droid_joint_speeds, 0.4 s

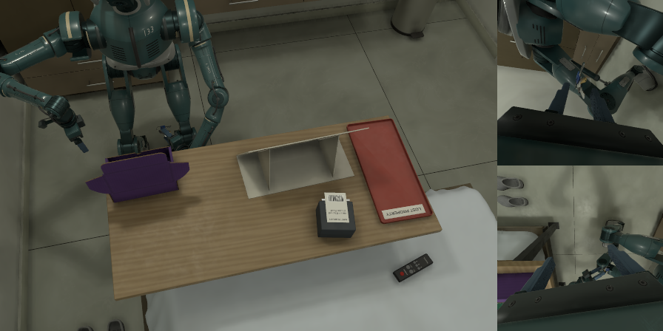R joints 94 66 -91 119 97 -89 -51, 383 -258 861, -4 8 -100, -97 -24 2, 100. L joints 45 15 -100 51 135 -91 -45, 230 47 577, -88 -44 -21, 19 9 -98, 40. Torso joints 274. Base. Camera 1419 101 2283, -48 14 -86, 22 97 4

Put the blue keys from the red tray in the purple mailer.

[0.00, 0.00, 0.00, 0.00, 0.00, 0.00, 0.00, 0.09, 0.00, 0.00, 0.00, 0.00, 0.00, 0.00, 0.00, 0.72, 0.000, 0.000, 0.000, 0.000]
